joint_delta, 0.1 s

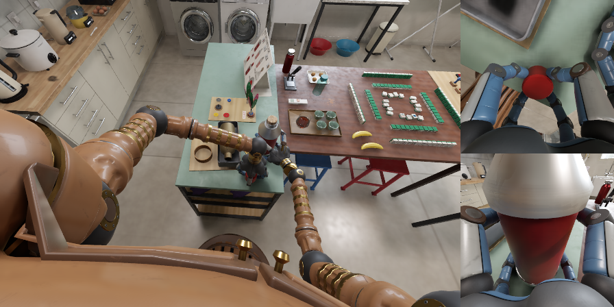R joints 21 5 -31 69 102 -32 29, 753 -4 89, 74 65 -16, 38 -61 -70, 145, tips 0 -84 179, 78 4 179, 5 81 179, -81 -4 179. L joints 30 59 -116 95 54 -70 -100, 534 30 39, 0 0 -100, 100 3 0, 56, tips 0 38 178, 37 0 177, 0 -37 177, -38 0 177. Torso joints 553. Base. Head 16 59. Camera 102 19 981, 49 14 -86, 28 -96 0

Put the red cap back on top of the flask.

R500500500500501500499485t502516500i474481497m480473497r526519497 L508516513535511474519485t500480491i473500487m500528487r527500487 B500500500
